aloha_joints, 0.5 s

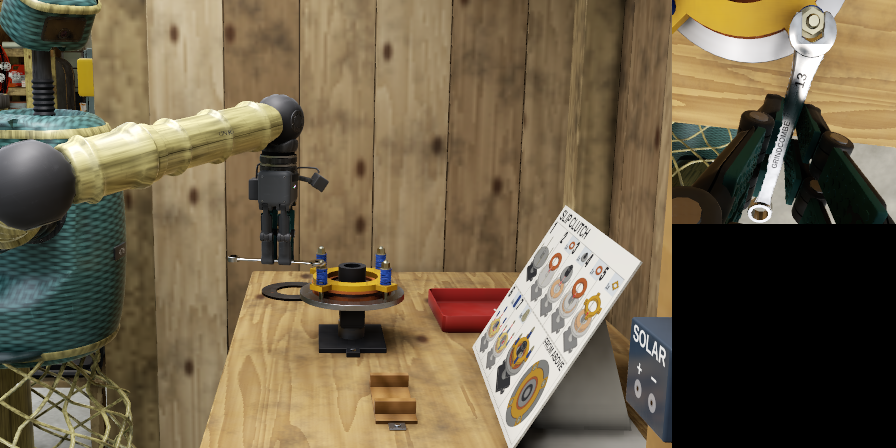R joints 115 59 83 122 -71 -97 64, 584 -242 176, -1 -1 -100, 0 -100 1, 13. Torso joints 498. Base. Camera 881 -1688 512, -13 97 -19, 99 14 1
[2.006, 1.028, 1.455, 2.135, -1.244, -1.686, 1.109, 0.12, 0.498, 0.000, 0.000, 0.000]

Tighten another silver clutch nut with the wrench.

[2.016, 1.010, 1.442, 2.130, -1.245, -1.659, 1.250, 0.00, 0.498, 0.000, 0.000, 0.000]
